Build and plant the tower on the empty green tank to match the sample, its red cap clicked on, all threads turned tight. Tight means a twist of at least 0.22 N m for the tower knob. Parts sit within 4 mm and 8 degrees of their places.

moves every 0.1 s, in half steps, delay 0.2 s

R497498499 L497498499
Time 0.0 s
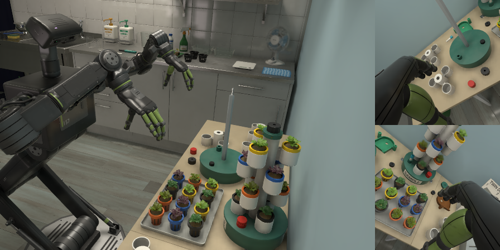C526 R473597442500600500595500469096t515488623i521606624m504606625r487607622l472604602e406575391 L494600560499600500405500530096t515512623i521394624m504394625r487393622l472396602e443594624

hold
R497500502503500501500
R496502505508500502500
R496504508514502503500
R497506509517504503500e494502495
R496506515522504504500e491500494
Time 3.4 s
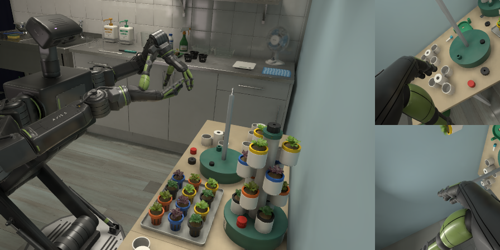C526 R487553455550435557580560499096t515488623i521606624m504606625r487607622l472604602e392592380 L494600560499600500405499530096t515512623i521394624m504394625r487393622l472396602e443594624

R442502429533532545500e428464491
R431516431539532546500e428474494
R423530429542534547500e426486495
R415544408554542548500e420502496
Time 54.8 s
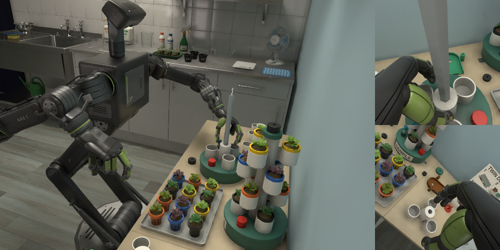C526 R457612406500600500599500487065t515507624i523586625m506589625r490540566l479539560e367595428 L551641516492588452401500517062t515493624i523417626m507416625r490459559l478459554e522614618

R583532557499482498500r500500501l500500501 L476460596511526498500r500500502l500500502
R583532557502482499500 L469472601512530497500r500500502
R583532557502482499500 L466478603512532497500r500500502
R583532557501482497500 L465482601511532495500r500500502l501500501
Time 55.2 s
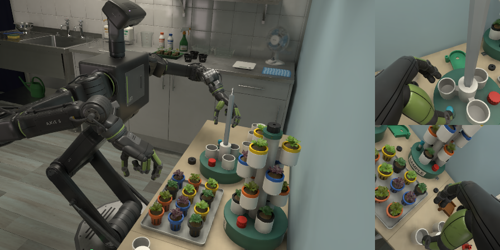C526 R475620418500600500600500501062t515509624i523585625m507586625r490540566l479539560e377590421 L548630536487591460405500532061t515492624i523415625m507415625r490460563l478460558e517604634

R583534557501482497500 L465482601511532495500r500500502
R583534557502484499500 L463484602513532494500
R583532557500484500500 L463484602512534492500l500501501
R582532556500482500500 L464482600512534492500
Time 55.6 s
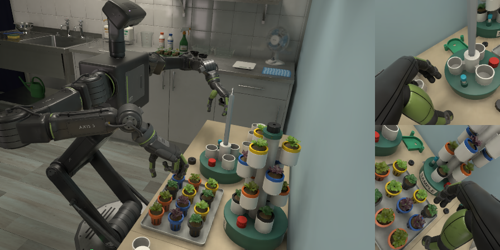C526 R494628430500600500599500514063t515508624i523585625m507586625r490540566l478539560e393585412 L540626558483594472415500553061t515492624i523415625m507415625r490460566l479460559e503595653

R582532556501482497500 L464482600510532493500
R583534555501484497500e603492498 L462482601509532492500
R580536554502484499500e604492504 L463482602509532489500e400458527
R573546550500484500500 L463484602509532489500e406474518
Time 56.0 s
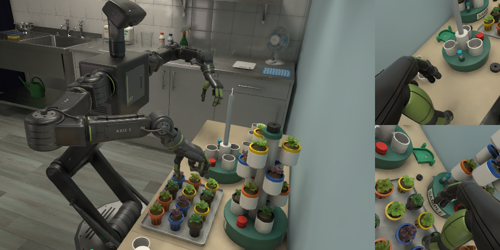C526 R512635442500600500596500527063t515508624i523585625m507586625r490540566l478539560e416583408 L532623580483597484431500572061t515492624i523415625m507415625r490460566l479461560e482584665

R561562543499486498500 L461484602508534490500e412476509
R537568526 L461482602508534490500e419480505
R513564508 L461482602508534490500
R501538497502500499500 L459482600507532488500
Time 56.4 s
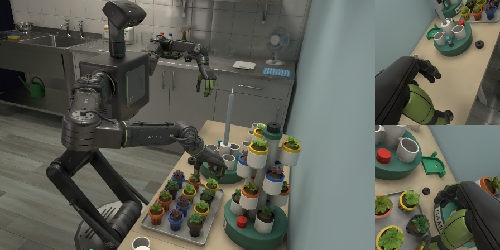C526 R527647452499600500593501537063t515508624i523585625m507586625r490540566l478539560e437584410 L525619603489599493450501586061t515492624i523415625m507415625r490460566l479461560e460576670

L461484599507532488500
L468484587505528489500
L475488570504524492500
R500498500 L485494539
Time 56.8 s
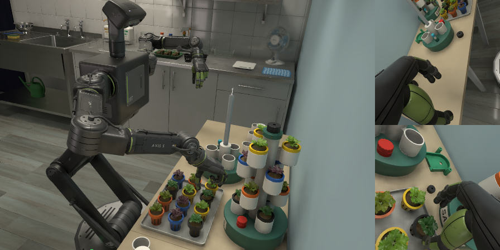C526 R528654452500600500593500537063t515508624i523585625m507586625r490540566l478539560e440587411 L517615625498600498471501596061t515492624i523415625m507415625r490460566l479461560e445574670

L496498512
hold
hold
R499500498
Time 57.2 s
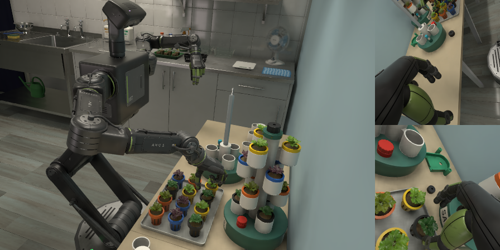C526 R528654453500600500593500537063t515508624i523585625m507586625r490540566l478539560e440587411 L514614632500600499479501598061t515492624i523415625m507415625r490460566l479461560e440575669

L499498498500502500500
R498500497
hold
R496500498
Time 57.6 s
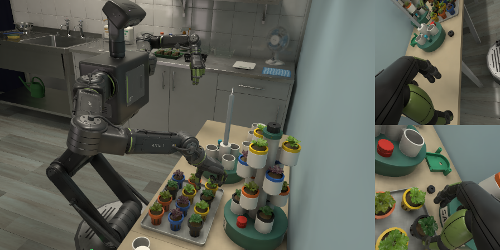C526 R528654452500600500593500537063t515508624i523585625m507586625r490540566l478539560e440587411 L514614632500600500480500598061t515492624i523415625m507415625r490460566l479461560e441575669

hold
hold
hold
R500518493
R500536490
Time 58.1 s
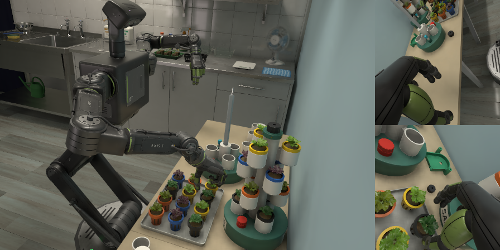C526 R528654452500600500593500537063t515508624i523585625m507586625r490540566l478539560e440587411 L514614632500600500480500598061t515492624i523415625m507415625r490460566l479461560e441575669

R499540491
R501532494499500498500
R501530497
R500528500
